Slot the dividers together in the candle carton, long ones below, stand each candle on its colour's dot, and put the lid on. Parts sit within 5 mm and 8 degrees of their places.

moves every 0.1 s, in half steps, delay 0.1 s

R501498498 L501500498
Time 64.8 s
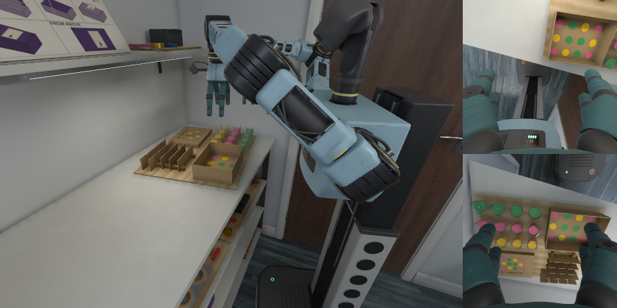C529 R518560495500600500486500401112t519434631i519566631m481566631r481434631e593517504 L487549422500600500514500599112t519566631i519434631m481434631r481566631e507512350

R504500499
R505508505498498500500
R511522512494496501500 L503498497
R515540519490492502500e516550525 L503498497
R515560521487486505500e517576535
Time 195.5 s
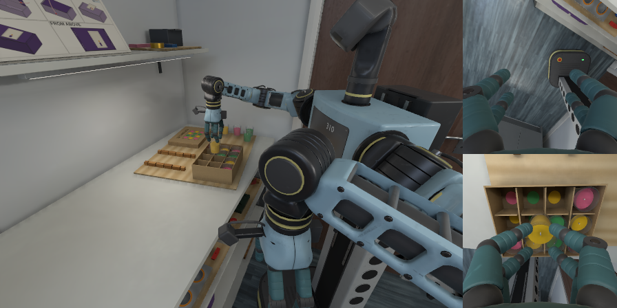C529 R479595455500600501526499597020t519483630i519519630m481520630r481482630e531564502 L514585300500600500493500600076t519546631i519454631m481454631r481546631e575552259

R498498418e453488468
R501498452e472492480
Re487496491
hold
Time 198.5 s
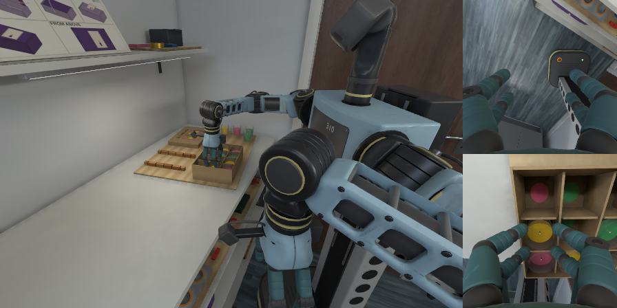C529 R478613442500600500526500597030t518477631i519524631m481523631r481477631e528567499 L514585300500600500493500600076t519546631i519454631m481454631r481546631e575552259

hold
Rr500496501
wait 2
R501484498
R505470505t501496500
R519464534r500497501
R536470571t500494500i500506500m500507500r500494500
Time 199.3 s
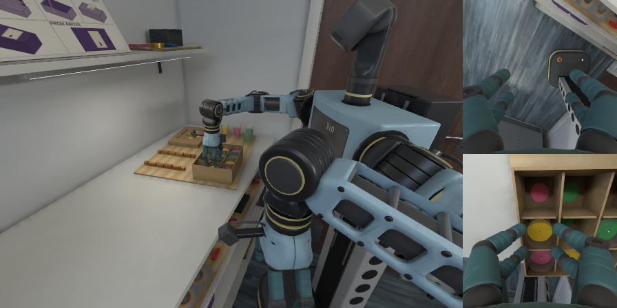C529 R479611442500600500526500597033t519474631i519524631m481523631r481474631e529566500 L514585300500600500493500600076t519546631i519454631m481454631r481546631e575552259

R554482610t500496500r500496500
R566492634i500506500
R571500647
R574500649
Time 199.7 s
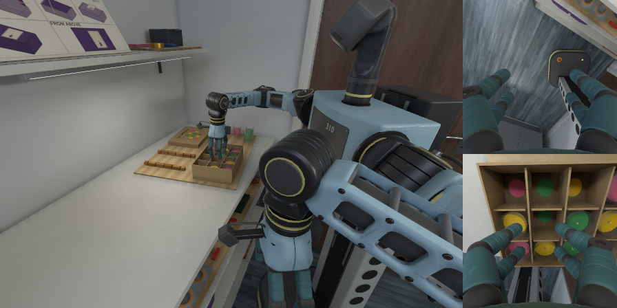C529 R486608458499600500526500597043t519470631i519529631m481529631r481470632e546559510 L514585300500600500493500600076t519546631i519454631m481454631r481546631e575552259

R574502649
R574502649e637436513
R574502651
R576502650
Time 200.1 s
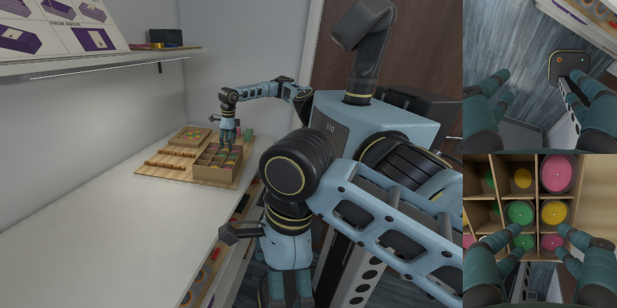C529 R497609482500600500526501597044t519469631i519530631m481530631r481470632e569549514 L514585300500600500493500600076t519546631i519454631m481454631r481546631e575552259

R576502650
R576502650
R574502651e577472479
R574502649e563482480
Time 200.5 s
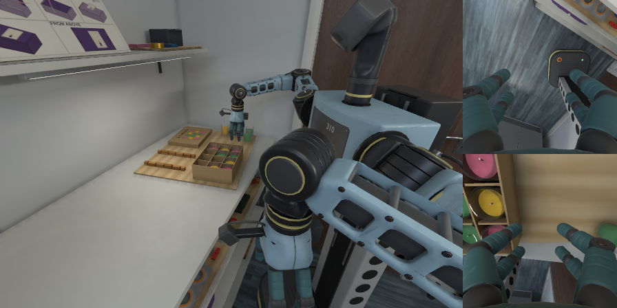C529 R508610505500600499526501597044t519469631i519530631m481530631r481470632e584542512 L514585300500600500493500600076t519546631i519454631m481454631r481546631e575552259

R572502643
R568502632
R555500606
R540500577
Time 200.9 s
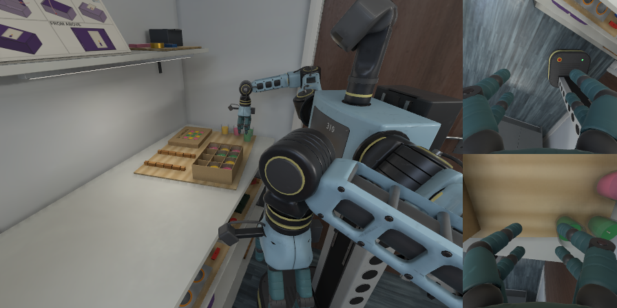C529 R518610527499600499526501596044t519469631i519530631m481530631r481470632e591540509 L514585300500600500493500600076t519546631i519454631m481454631r481546631e575552259

R524500546
hold
hold
hold
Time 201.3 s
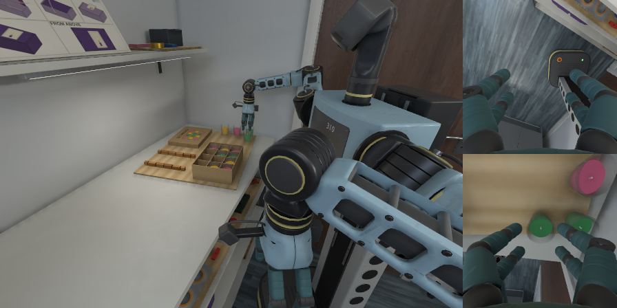C529 R521610535500600499526501597044t519469631i519530631m481530631r481470632e592540509 L514585300500600500493500600076t519546631i519454631m481454631r481546631e575552259

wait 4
R500498498
hold
hold
hold
R503512497
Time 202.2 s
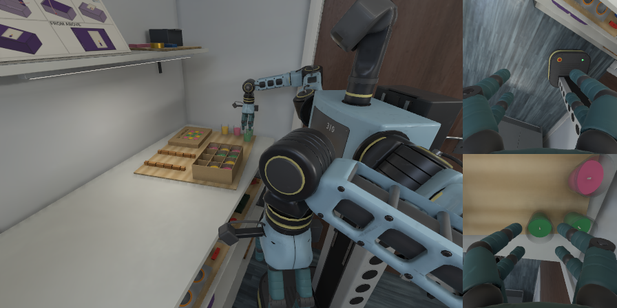C529 R521610535500600500526500597044t519469631i519530631m481530631r481470632e592540509 L514585300500600500493500600076t519546631i519454631m481454631r481546631e575552259

R503524497
R503534497
R502534500
R502526500
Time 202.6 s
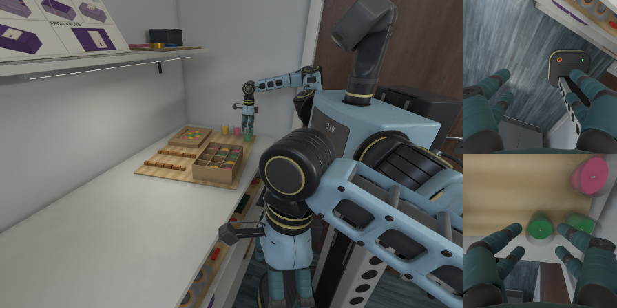C529 R521614535500600500526500597044t519469631i519530631m481530631r481470632e591540509 L514585300500600500493500600076t519546631i519454631m481454631r481546631e575552259

hold
hold
Rt500505500i500495500m500495500r500506500
hold
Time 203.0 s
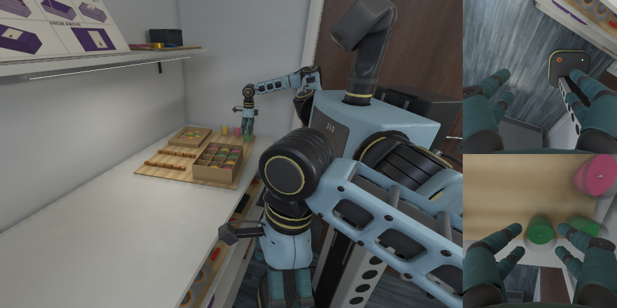C529 R521616535500600500526500597044t519469631i519530631m481530631r481470632e591540510 L514585300500600500493500600076t519546631i519454631m481454631r481546631e575552259

Rt500505500m500495500
Rt500506500i500495500m500495500r500506500
Rt500506500i500495500m500495500r500506500
Rt500506500i500495500m500498500r500501500
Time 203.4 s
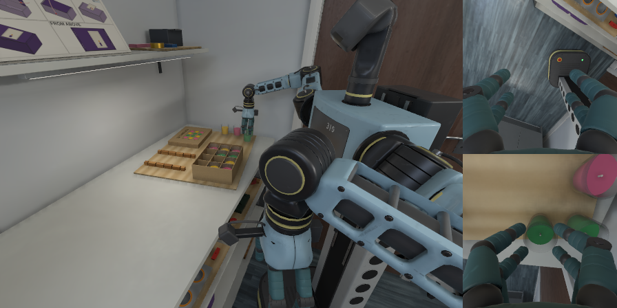C529 R521616535500600500526500597032t519476631i519525631m481525631r481476632e591540509 L514585300500600500493500600076t519546631i519454631m481454631r481546631e575552259

Rt500501500i500498500m500498500r500503499
R502500500t500505498i500491497m500490497r500511496
hold
Rt500507498i500490497m500489497r500511497
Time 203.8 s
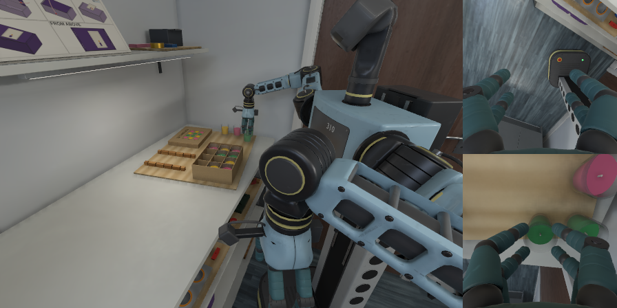C529 R521616535500600500526500596024t519480631i519520630m481521631r481481630e591540509 L514585300500600500493500600076t519546631i519454631m481454631r481546631e575551259

Rr500508498
Rt500504499i500492498m500492498r500509498
Rt500505498i500491497m500491497r500510497
Rt499506498i500489497m500489497r500511497
Ri500488496m500488496r500513496
R502500500t499507498i500487496m500487496r500514495
R502488500t499508497i500485495m500485495r500515494
R502470500t499509497i500484495m500484495r500516494
R502440500t499510497i500483494m500483494r500518494e511498495
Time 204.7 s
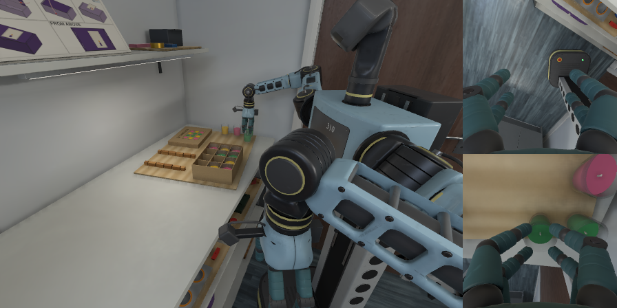C529 R522615535500600500526500597021t519483630i519520630m481520630r481482630e591540509 L514585300500600500493500600076t519546631i519454631m481454631r481546631e575552259

R501412498t499509497i500484494m500484494r500517494e511498495
R498396490t499510496i500483493m500482493r500518493
R490394478t499512495i500480492m500480492r500521491
R474418445t499513495i500478491m500478491r500523490
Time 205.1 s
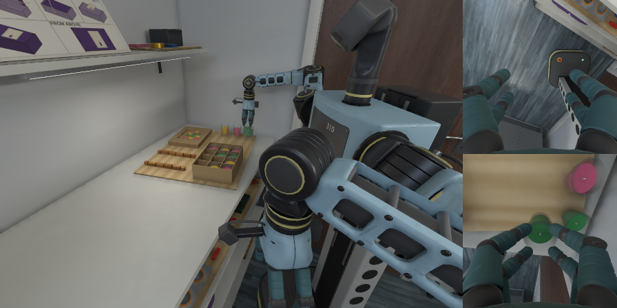C529 R521601534500600500526500597020t519483630i519520630m481520630r481482631e593539508 L514585300500600500493500600076t519546631i519454631m481454631r481546631e575552259

R455448410t499514494i500477490m500477490r500524489
R442476381m500476490
R434490366
R430498361
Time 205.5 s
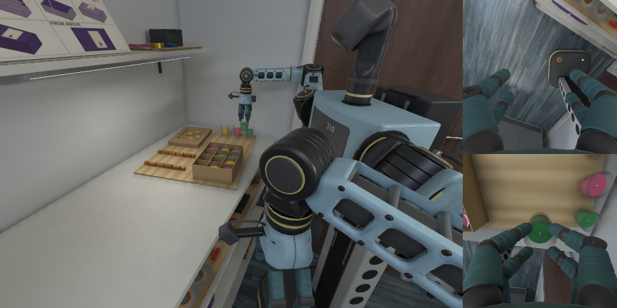C529 R513594519500600501526500597020t520483630i519520630m481519630r481482631e589539510 L514585300500600500493500600076t519546631i519454631m481454631r481546631e575552259

R430500359e428526524
R430502359e414538526
R432500358
R430500359
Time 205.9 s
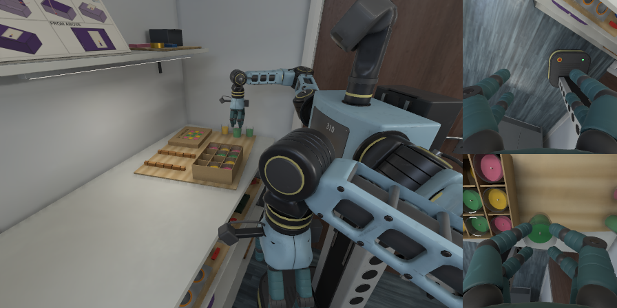C529 R503595497500600501526499597020t520483630i519520630m481519631r481482631e577543513 L514585300500600500493500600076t519546631i519454631m481454631r481546631e575551259

R432500358
R430500359
R432500360
R436500367
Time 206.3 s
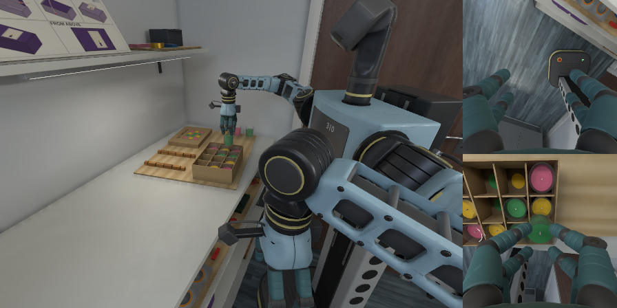C529 R492595475500600501526499597020t520483630i519520630m481519631r481482631e556553513 L514585300500600500493500600076t519546631i519454631m481454631r481546631e575551259

R441500379
R453498402
R468498428
R483498457
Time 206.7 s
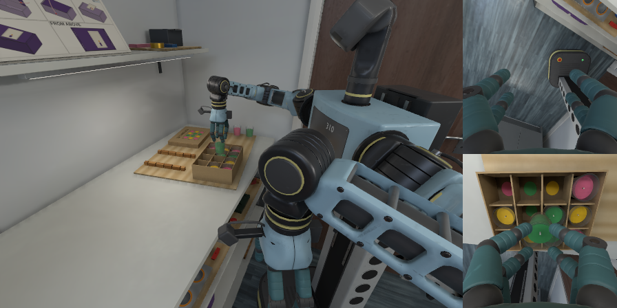C529 R483595458500600500526499597020t520483630i519520630m481519631r481482631e538562507 L514585300500600500493500600076t519546631i519454631m481454631r481546631e575552259

hold
hold
hold
hold
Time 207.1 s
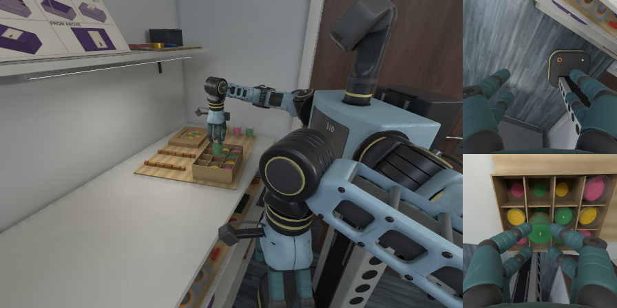C529 R482595456500600500526500597020t520483630i519520630m481519631r481482631e536563505 L514585300500600500493500600076t519546631i519454631m481454631r481546631e575552259

hold
hold
R502500501
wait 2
R502514501
R502530501
R502552501
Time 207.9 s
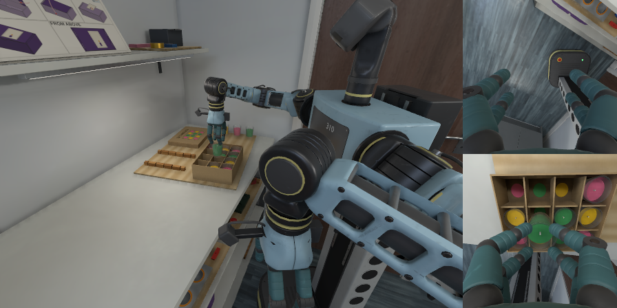C529 R482596456500600500526500597020t520483630i519520630m481519631r481482631e537563506 L514585300500600500493500600076t519546631i519454631m481454631r481546631e575552259

R502568500
R504576499
R504576499
R504562501
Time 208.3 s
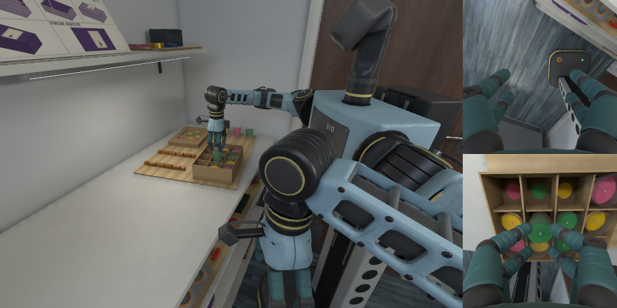C529 R482606456500600500526500597020t520483630i519520630m481519631r481482631e539565506 L514585300500600500493500600076t519546631i519454631m481454631r481546631e575552259

R502548501m500477490
R502530501t499509497i500483494m500483493r500517493
Rt499500500i500494498m500495498r500505498
Rt499494501i500503500m500503500r500495500
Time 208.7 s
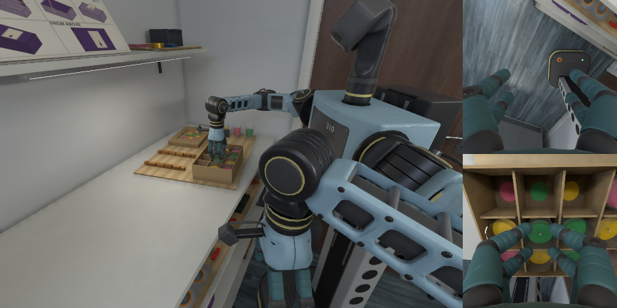C529 R483614456500600500526500597020t520483630i519520630m481519631r481482631e540567506 L514585300500600500493500600076t519546631i519454631m481454631r481546631e575552259

Rt499493502i500504501m500505501r500494501
Rt499493501i500505501m500506501r500494501
Rt499497501m500504501
Rm500501500r500499500
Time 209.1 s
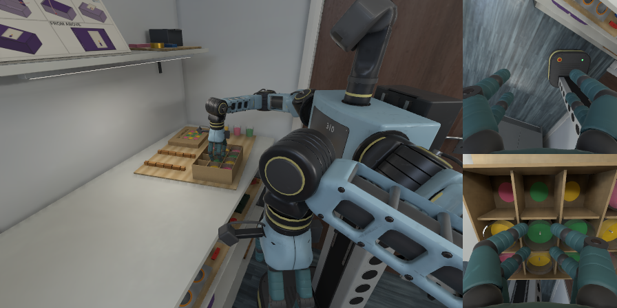C529 R483614456500600500526500597030t519476631i519523631m481523631r481477631e540567507 L514585300500600500493500600076t519546631i519454631m481454631r481546631e575552259

Rt500501500
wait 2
R502484500
R503472505
R509462529
